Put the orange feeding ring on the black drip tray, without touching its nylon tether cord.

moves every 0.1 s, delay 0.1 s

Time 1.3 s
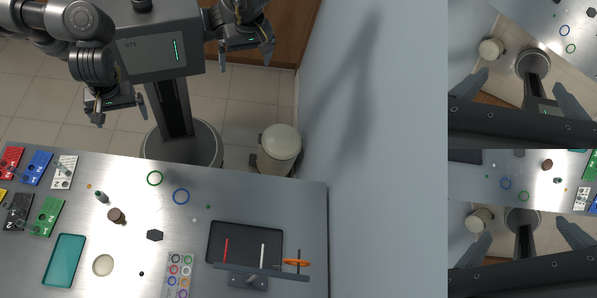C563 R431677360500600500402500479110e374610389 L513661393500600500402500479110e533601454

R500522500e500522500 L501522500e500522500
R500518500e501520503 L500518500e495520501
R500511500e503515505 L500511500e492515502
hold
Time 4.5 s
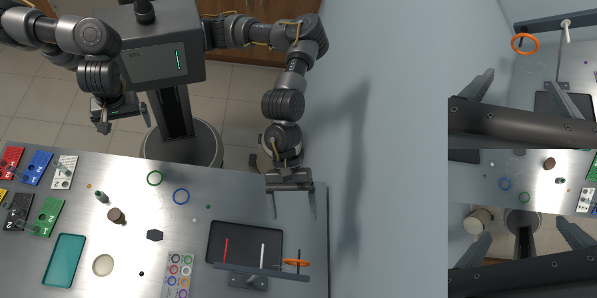C563 R431685360500600500402500479110e375621391 L545698297516556419411545513092e556652411

L502503483495502495500
L501501491
hold
L500500500499500500500
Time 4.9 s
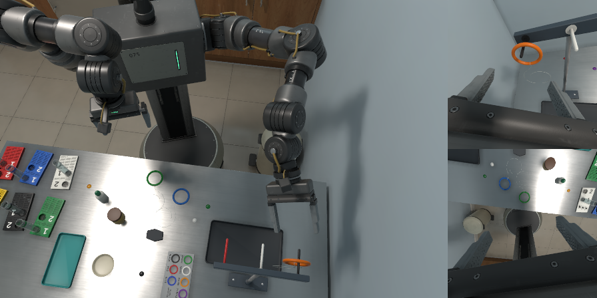C563 R431685360500600500402500479110e375621391 L546699290517550415414550512092e555656407

hold
hold
L500502495
L499505489
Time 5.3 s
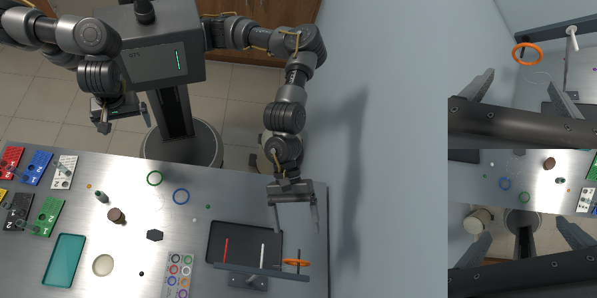C563 R431685360500600500402500479110e375621391 L546699290517550415414550512092e556657407

L499508481
L499509476
L499509474
L499507476499501500500
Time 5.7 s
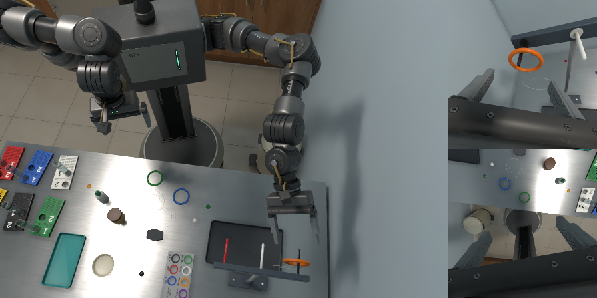C563 R431685360500600500402500479110e375621391 L546702282517550415414550512092e552660402

L500506479
L500505483499500500490
L500503487
L500502491
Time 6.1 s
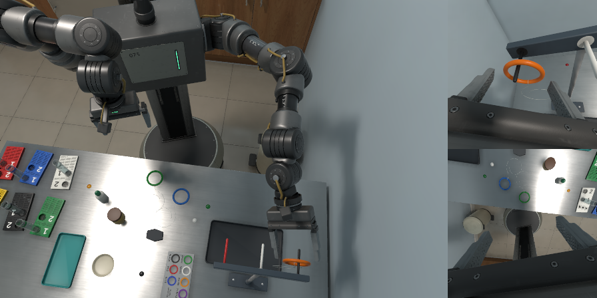C563 R431685360500600500402500479110e375621391 L546705274517549415414550512092e546665395

L500500495500500500500
L500500499
hold
L500500501500500500482
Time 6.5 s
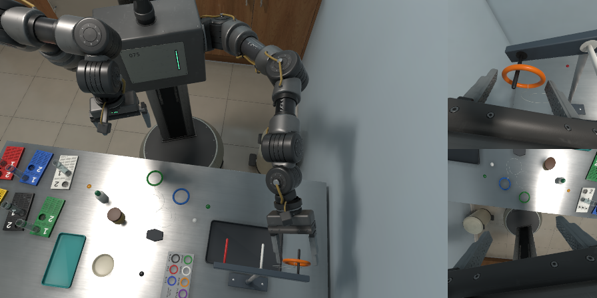C563 R431685360500600500402500479110e375621391 L546705272517549415414550512082e544667393

hold
hold
hold
L500500500500500500495
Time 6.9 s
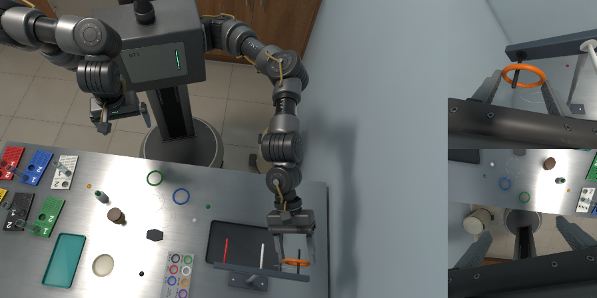C563 R431685360500600500402500479110e375621391 L546705272517549415414550512068e544667393

hold
hold
hold
hold
